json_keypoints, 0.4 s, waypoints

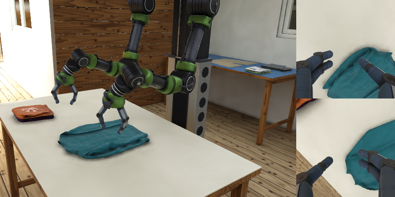R 598 -207 163, 8 0 -100, -85 53 -7, 53, tips 0 -36 145, 12 34 146, -12 34 147. L 605 222 164, 8 0 -100, 54 -84 4, 53, tips 0 36 146, 12 -35 147, -12 -34 147. Base. Camera 1194 1069 609, -65 -70 -30, -74 67 3
{"right": {"points": [588.7, -206.3, 282.7, 628.6, -225.9, 165.5, 567.0, -187.5, 160.7], "thumb": [0.0, -35.6, 145.3], "index": [11.5, 34.3, 146.5], "middle": [-11.5, 34.2, 146.5]}, "left": {"points": [596.2, 221.5, 283.3, 625.3, 191.0, 165.2, 585.5, 252.3, 162.2], "thumb": [0.0, 35.8, 145.6], "index": [11.5, -34.6, 146.9], "middle": [-11.5, -34.3, 146.7]}, "base": [0.0, 0.0, 0.000]}

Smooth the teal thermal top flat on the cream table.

{"right": {"points": [526.7, -256.6, 302.9, 562.2, -282.8, 185.5, 511.3, -230.9, 181.1], "thumb": [0.0, -35.6, 145.1], "index": [11.5, 34.2, 146.5], "middle": [-11.5, 34.1, 146.8]}, "left": {"points": [491.9, 291.8, 304.1, 513.9, 257.1, 185.5, 488.7, 326.6, 183.5], "thumb": [0.0, 36.3, 145.7], "index": [11.5, -34.7, 147.1], "middle": [-11.5, -35.0, 146.1]}, "base": [0.2, 0.0, 0.000]}
